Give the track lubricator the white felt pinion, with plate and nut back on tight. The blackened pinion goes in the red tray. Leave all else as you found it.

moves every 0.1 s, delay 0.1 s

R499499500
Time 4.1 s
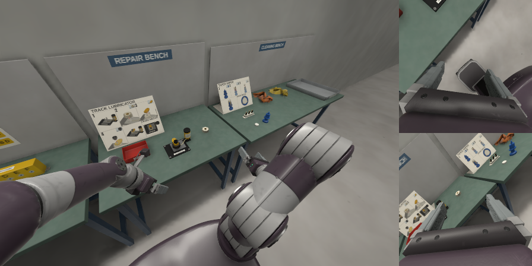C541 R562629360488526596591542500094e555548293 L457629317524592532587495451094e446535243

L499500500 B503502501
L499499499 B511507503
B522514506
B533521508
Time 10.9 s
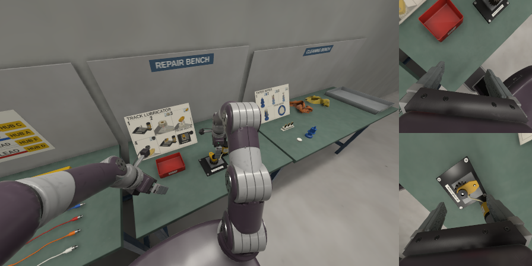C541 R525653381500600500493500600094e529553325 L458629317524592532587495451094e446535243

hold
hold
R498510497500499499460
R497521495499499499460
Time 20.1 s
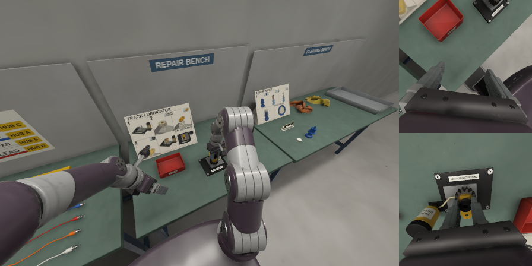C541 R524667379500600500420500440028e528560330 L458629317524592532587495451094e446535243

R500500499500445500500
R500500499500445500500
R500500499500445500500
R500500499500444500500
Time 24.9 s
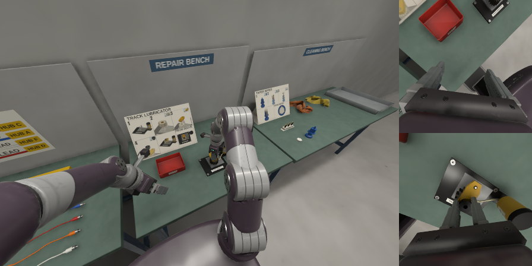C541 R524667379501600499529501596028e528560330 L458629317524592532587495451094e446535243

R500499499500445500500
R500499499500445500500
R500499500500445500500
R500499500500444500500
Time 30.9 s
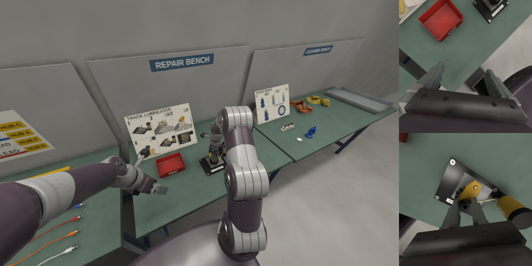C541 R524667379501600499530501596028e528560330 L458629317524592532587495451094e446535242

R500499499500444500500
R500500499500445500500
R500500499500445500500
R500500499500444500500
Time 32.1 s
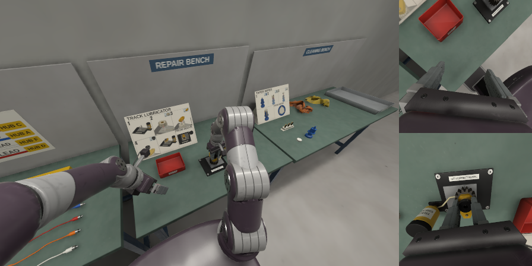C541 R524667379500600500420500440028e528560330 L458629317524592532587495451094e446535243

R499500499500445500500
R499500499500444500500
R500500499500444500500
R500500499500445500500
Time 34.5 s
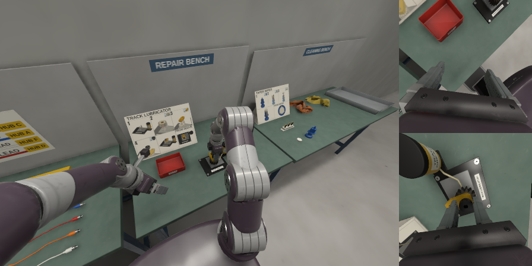C541 R524666379500600499506499400036e528560330 L458629317524592532587495451094e446535242

R500499499500552500500
R500499499500552500500
R500498498500552500500
R500498499501552500500
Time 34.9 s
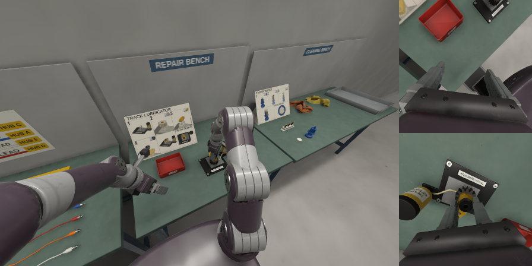C541 R524666379500600499441499419036e528560330 L458629317524592532587495451094e446535242

R500499499501552500500
R500499499500552500500
R500499499500552500500
R500499499500552500500
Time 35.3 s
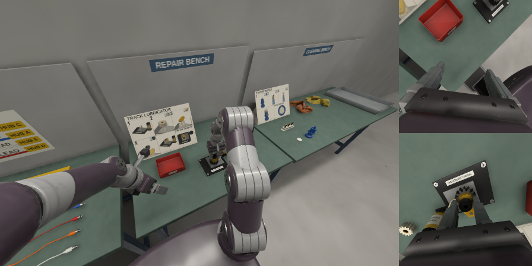C541 R524666379500600500401500484036e528559330 L458629317524592532587495451094e446535242

R500499499500551500500
R500499499500551500500
R499499498501552500500
R500499498501552500500
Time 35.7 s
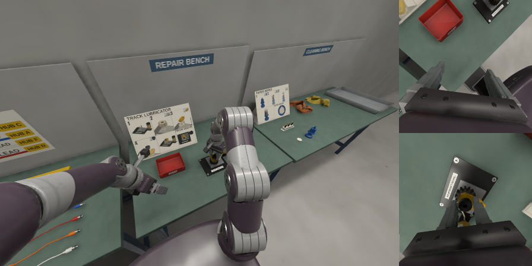C541 R524666379501600499419501558036e528560330 L458629317524592532587495451094e446535242

R500499499500552501500
R500499499500552501500
R500499499500552500500
R500499499500551500500
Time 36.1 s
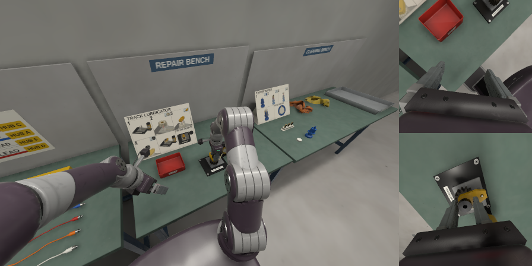C541 R524666379501600499493501600036e528560330 L458629317524592532587495451094e446535242

R500499498501552500500
R500499498501552500500
R499499499500552500500
R500499499500552500500
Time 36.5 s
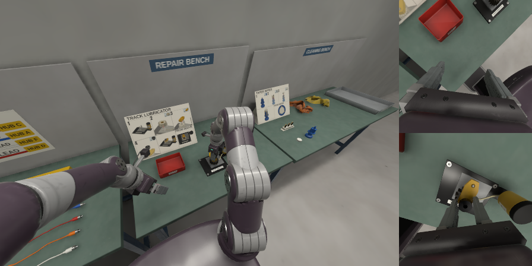C541 R524666379500600499558500581036e528560330 L458629317524592532587495451094e446535242

R500499499500544500464
R500499499500507500500
R500499499500467500500
R500499499500449500500
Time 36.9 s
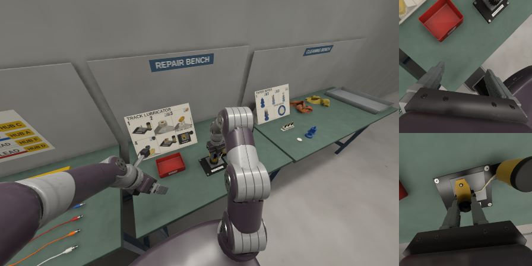C541 R524666379500600499586500550028e528560330 L458629317524592532587495451094e446535242

R500499499500445500500
R500499499500445500500e499497502 Le500501500
R500499499500445500500
R500499499500445500500
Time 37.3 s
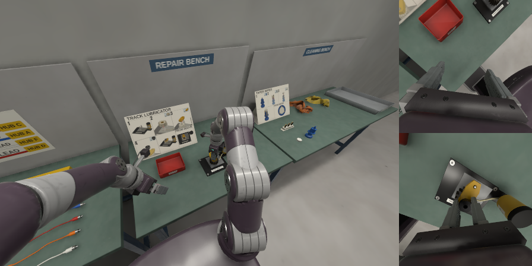C541 R524666379501600499522501598028e528559330 L458629317524592532587495451094e446536242

R500499499500446500500
R500499499500446500500
R500499499500445500500
R500499500500445500500
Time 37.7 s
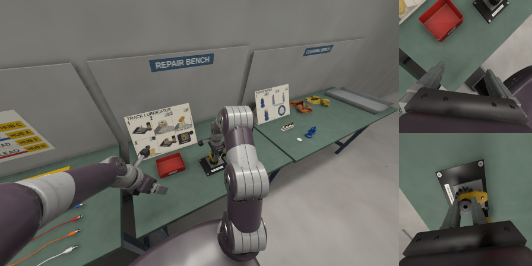C541 R524666379501600499452501588028e528559330 L458629317524592532587495451094e446536242

R500499500500446500500
R500499500500446500500
R500499500500445500500
R500499500500445500500
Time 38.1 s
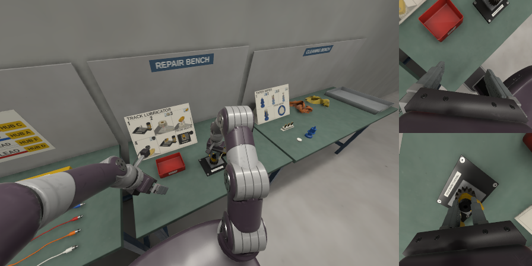C541 R524666379500600499403501525028e528559330 L458629317524592532587495451094e446536242

R500499500500446500500
R500500500500446500500
R499500500500446500500
R499500500500445500500
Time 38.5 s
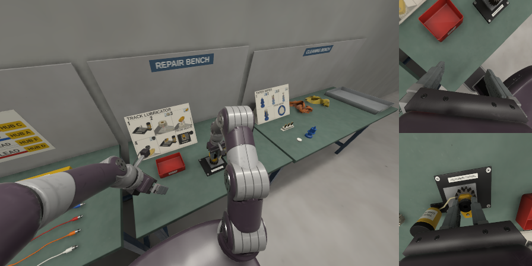C541 R524666379500600499422500438028e528559330 L458629317524592532587495451094e446536243

R499500500500445500500
R499500499500445500500
R499500499500445500500
R499500499500446500500
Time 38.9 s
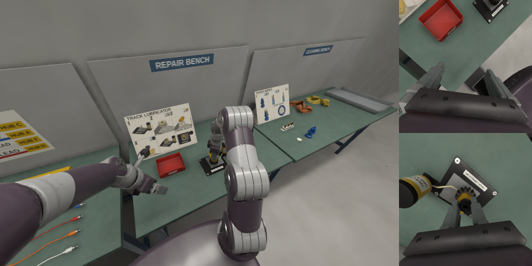C541 R524666379500600499493499400028e528559330 L458629317524592532587495451094e446536242

R499500499500446500500
R499500499500445500500
R500499499500449500500
R500497499500468500500
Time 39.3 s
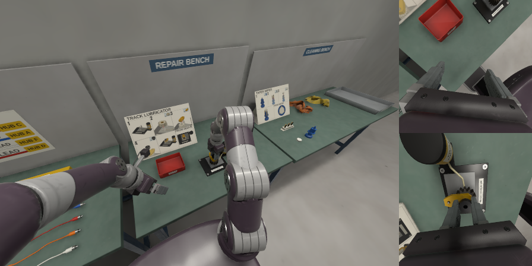C541 R524666379500600499561499420028e528559330 L458629317524592532587495451094e446536242

R500495499
R500495498
hold
hold
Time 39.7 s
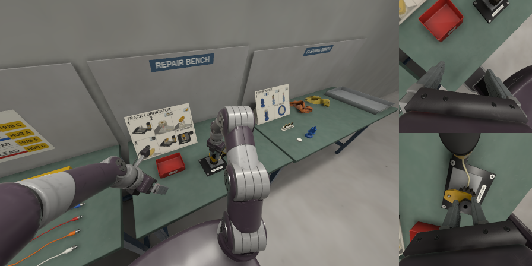C541 R524665379500600499580499441028e528559329 L458629317524592532587495451094e446536242

hold
R500492499500515501500
R500486499501531501500
R502486496501542500500
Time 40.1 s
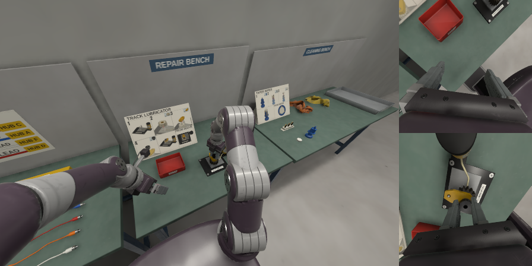C541 R524664378500600499575499434028e528558329 L458629316524592532587495451094e446536242

R505491493500549500500
R508496491500552501500
R510501490500552501500
R511503489500552500500
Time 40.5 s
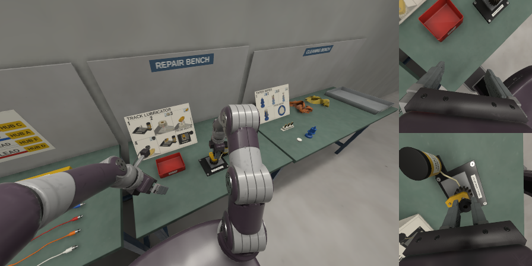C541 R527660376499600500504501400028e530555325 L458629317524592532587495451094e446536242

R511505488499552500500
R511505488499553500500
R511505488500553500500
R511505488500552500500
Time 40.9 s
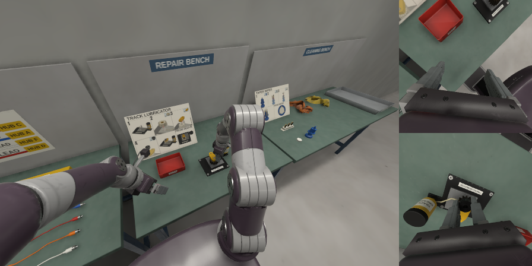C541 R531663372500600500439500421028e532554324 L458629317524592532587495451094e446536242

R511505487500552501500
R512506488500552501500
R511506488500552500500
R511507488500552500500
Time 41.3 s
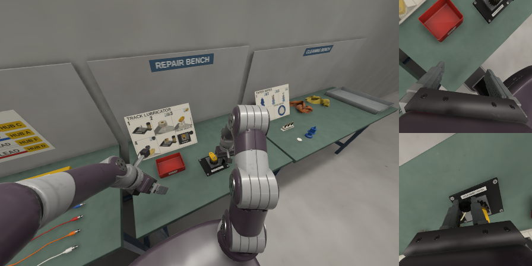C541 R536666367500600501401500487028e534554323 L458629317524592532587495451094e446536242

R511507489500553500500
R511507488500553501500
R511508488500552501500
R511508488500552500500
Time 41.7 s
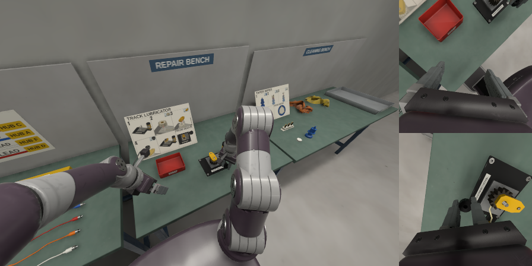C541 R541670362500600500428500569028e538555322 L458629317524592532587495451094e446536242

R510508488500552500500
R509509490500549500500
R508511492500542500500
R505517494500525500500
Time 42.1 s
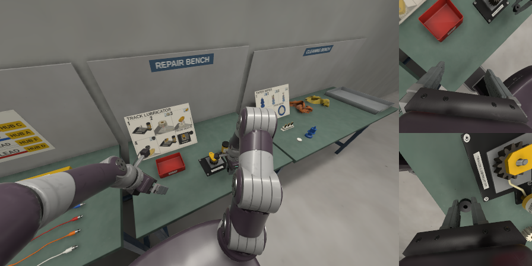C541 R545673358500600500486500599028e540556323 L458629317524592532587495451094e446536242

R503521496e504511515 Le500501500
R501516498
R500509499501500500518
hold
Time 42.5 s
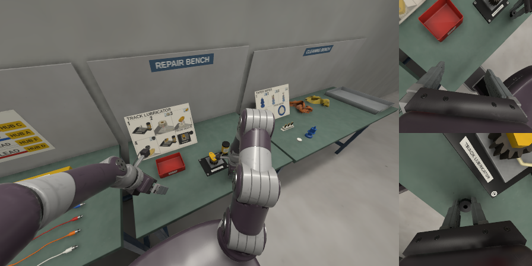C541 R547682356500600499509501600030e542561328 L457629316524592532587495451094e446536242

hold
hold
R499499499
hold
hold
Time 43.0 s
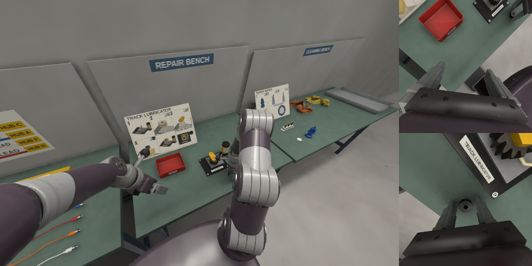C541 R547682357500600500509500600046e542561328 L458629317524592532587495451094e446536242

R500499499
hold
R500497499
R499485499
R498473501500501500504
R492467506503507504500
